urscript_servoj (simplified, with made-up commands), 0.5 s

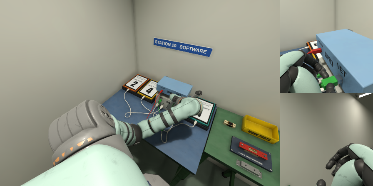R joints 14 49 -35 132 -6 -79 140, 474 -218 258, 77 34 -54, 61 -63 48, 14, tips 14 21 91, 14 58 91, 5 36 63. L joints 22 15 -11 102 95 132 -106, 500 346 169, 62 23 -75, 31 -95 -3, 4, tips 15 -27 91, 15 -49 92, 6 -37 53. Torso joints 335. Base. Head 55 42. Camera 61 69 671, 40 62 -68, 82 -57 -4
right: servoj([0.2447, 0.8614, -0.6162, 2.2967, -0.1010, -1.3749, 2.4373])
right: rq_move(212)
right: set_thumb([0.014, 0.021, 0.091])
right: set_index([0.014, 0.058, 0.091])
right: set_middle([0.005, 0.036, 0.063])
left: servoj([0.3834, 0.2571, -0.1907, 1.7733, 1.6593, 2.2972, -1.8479])
left: rq_move(244)
left: set_thumb([0.015, -0.027, 0.091])
left: set_index([0.015, -0.049, 0.092])
left: set_middle([0.006, -0.037, 0.053])
set_torso([0.335])
set_base([0.000, 0.000, 0.0000])
set_head([0.9669, 0.7251])

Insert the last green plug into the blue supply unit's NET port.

right: servoj([0.2470, 0.8601, -0.6172, 2.2927, -0.1007, -1.3734, 2.4370])
right: set_thumb([0.014, 0.021, 0.090])
right: set_middle([0.005, 0.037, 0.062])
left: servoj([0.4017, 0.2639, -0.1880, 1.7408, 1.6860, 2.2765, -1.8259])
left: rq_move(255)
left: set_thumb([0.019, -0.054, 0.071])
left: set_index([0.022, -0.024, 0.069])
left: set_middle([0.006, -0.037, 0.052])
set_base([0.000, 0.000, -0.0001])
set_head([0.9659, 0.7252])
